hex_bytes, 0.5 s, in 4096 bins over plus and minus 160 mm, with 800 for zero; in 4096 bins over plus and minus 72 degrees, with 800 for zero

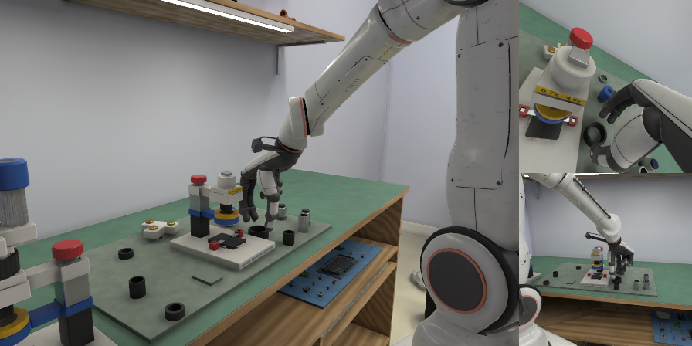R 2 300 868, 0 100 0, -57 0 82, 57, tips 21 27 176, 33 106 178, 9 106 178, -14 57 94, -31 56 85. Base. Camera 359, 0 21 98, 100 -1 0

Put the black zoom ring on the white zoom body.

8088029118008008009FC7FF8368008007D38007FB7C9804800800800800800800800800800
